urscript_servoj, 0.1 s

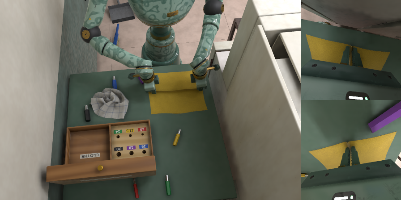R joints 21 36 -49 93 70 -83 -8, 377 -201 875, 7 20 -98, -95 33 0, 6. L joints 38 -9 -47 49 45 -102 -35, 452 27 875, 4 14 -99, 95 -32 -1, 10. Torso joints 508. Base. Camera 1073 -476 2086, -47 17 -87, 38 93 -2
servoj([0.3744, 0.6369, -0.8593, 1.6238, 1.2136, -1.4570, -0.1428]) # right
rq_move(241) # right
servoj([0.6575, -0.1518, -0.8289, 0.8473, 0.7808, -1.7722, -0.6161]) # left
rq_move(231) # left
set_torso([0.508])
set_base([0.000, 0.000, 0.0000])

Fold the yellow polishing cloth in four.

servoj([0.3803, 0.6278, -0.8651, 1.6080, 1.2110, -1.4638, -0.1412]) # right
rq_move(248) # right
servoj([0.6575, -0.1524, -0.8312, 0.8398, 0.7787, -1.7649, -0.6194]) # left
rq_move(238) # left
set_base([0.000, 0.000, 0.0005])
